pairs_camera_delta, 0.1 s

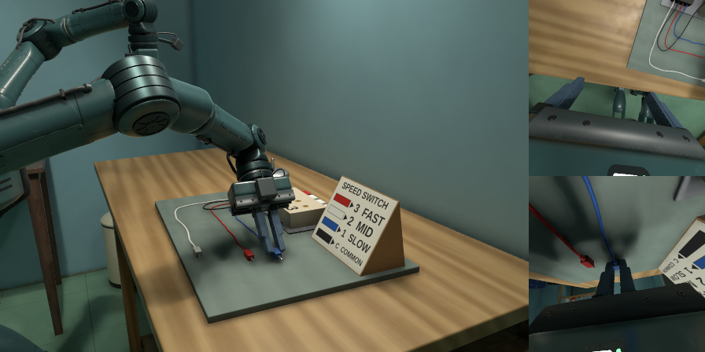R 17 123 750, 25 90 -37, 93 -12 34, 11. L -282 -185 1055, 3 96 27, 38 24 -90, 110. Base. Camera 354, -3 -96 -27

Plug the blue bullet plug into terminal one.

R: position x=+0 y=-20 z=+0 rotation rx=+4.6 ry=+0.6 rz=+1.0 grip=-11 | L: position x=+0 y=+0 z=+0 | base forward=+0 left=+0 turn_left=+0.0
